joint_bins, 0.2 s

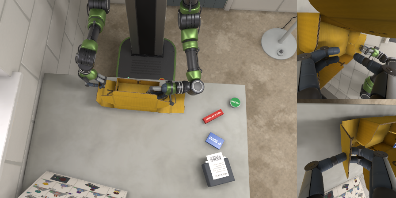R joints 0 -4 111 -15 -93 -91, 486 -191 76, 22 43 -87, -10 90 42, 0, tips 0 -7 125, 12 8 129, -12 7 129. L joints 10 6 73 101 -93 79, 514 63 95, 14 -87 -47, 8 -47 88, 30, tips 0 24 130, 12 -23 131, -12 -23 131. Torso joints 750. Base. Camera 969 107 1435, -30 -3 -95, -8 100 -1

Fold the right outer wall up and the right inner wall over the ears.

86 133 129 82 107 159 0 128 129 128 128 127 128 128 127 127 128 128 128 128 128 128 76 128 128 128 128 128 128 128 129 128 128 128 128 128
